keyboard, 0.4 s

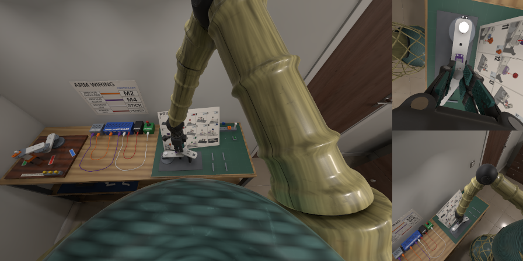R -104 721 417, 0 100 0, 11 0 99, 20. Head 4 52. Camera 884, 0 79 61, 100 0 0

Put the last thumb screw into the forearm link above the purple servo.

> d1 r1 z15
